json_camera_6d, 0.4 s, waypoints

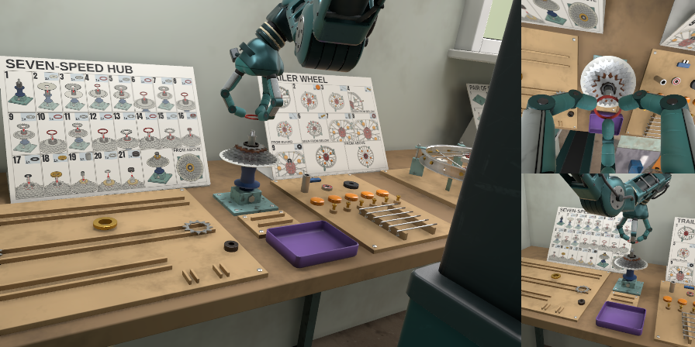R -13 -115 910, -11 94 32, 98 6 17, 35, tips 0 -27 136, 22 13 136, -22 13 136. Base. Camera 367, 11 -94 -32
{"arm": {"position": [-0.013, -0.115, 0.910], "rotation": [-0.141, -0.332, 0.933, 0.984, 0.057, 0.169], "gripper": 0.035, "thumb": [0.000, -0.027, 0.136], "index": [0.022, 0.013, 0.136], "middle": [-0.022, 0.013, 0.136]}, "base": [0.000, 0.000, 0.000]}

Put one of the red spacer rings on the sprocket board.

{"arm": {"position": [-0.073, -0.085, 0.864], "rotation": [0.106, -0.307, 0.946, 0.988, 0.137, -0.067], "gripper": 0.020, "thumb": [0.000, -0.022, 0.134], "index": [0.014, 0.008, 0.131], "middle": [-0.015, 0.009, 0.132]}, "base": [0.000, 0.000, 0.000]}
